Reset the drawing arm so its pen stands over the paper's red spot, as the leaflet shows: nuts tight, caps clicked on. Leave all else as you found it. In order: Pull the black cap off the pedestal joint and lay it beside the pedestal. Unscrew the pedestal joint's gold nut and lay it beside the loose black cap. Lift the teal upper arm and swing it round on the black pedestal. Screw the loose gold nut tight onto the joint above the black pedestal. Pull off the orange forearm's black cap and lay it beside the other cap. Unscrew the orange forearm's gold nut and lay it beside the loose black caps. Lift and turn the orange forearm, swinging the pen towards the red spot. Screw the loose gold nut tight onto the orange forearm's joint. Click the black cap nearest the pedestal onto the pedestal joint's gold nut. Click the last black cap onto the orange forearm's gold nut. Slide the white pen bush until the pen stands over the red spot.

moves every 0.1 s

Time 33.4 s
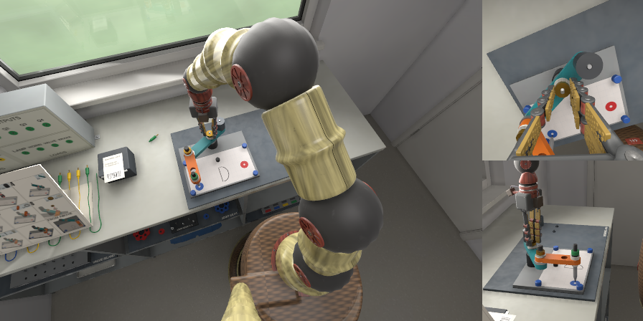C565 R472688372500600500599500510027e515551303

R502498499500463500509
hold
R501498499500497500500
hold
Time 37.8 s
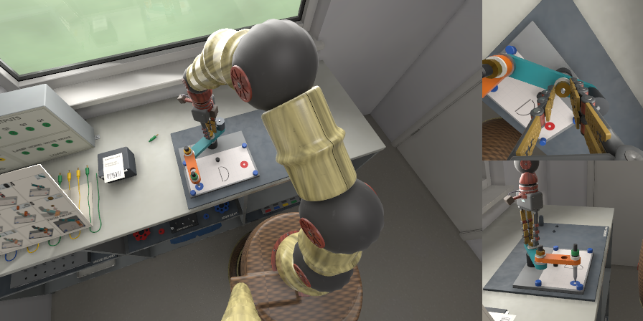C565 R472688372500600500521500598027e515551303

R501498500500440501500
R501498499500440500500
R501498499500440500500
R500498499500441501500
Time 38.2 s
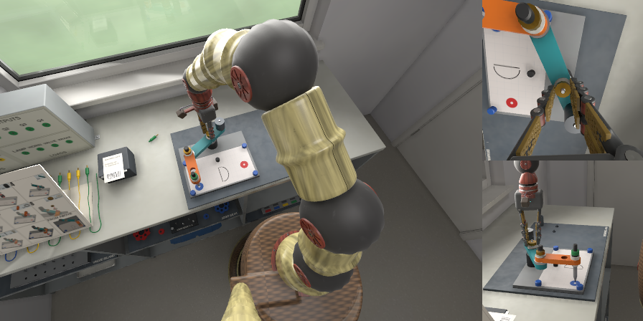C565 R472688372501600500451500587027e515551303

R500498499500441501500
R501498498500441501500
R501498498500440501500
R501497498500443501500
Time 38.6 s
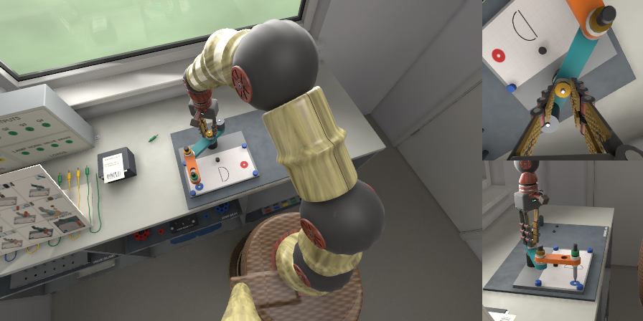C565 R472688372500600500401500514027e515551302

R501496498500456500500
R501495498500471500500
R501496498500486500500
R501497498500495500500
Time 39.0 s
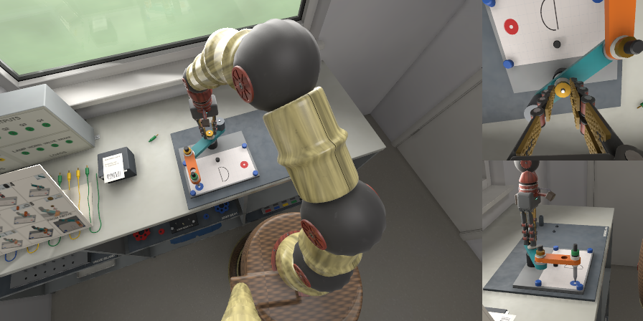C565 R472687372500600500402500478027e515550302

hold
hold
R501487498
R502476497
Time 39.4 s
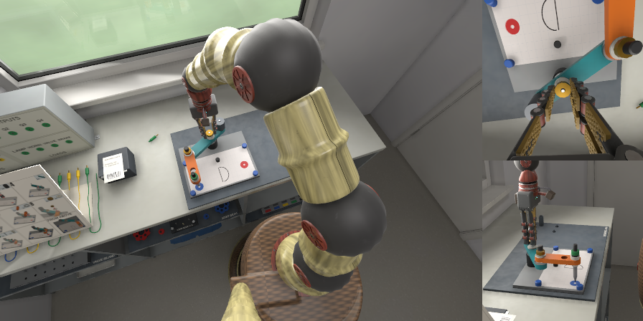C565 R472685371500600500403500477027e516550301

R505469494500508501500
R510473488500515500500
R519482480499519500500
R527492472499520500500
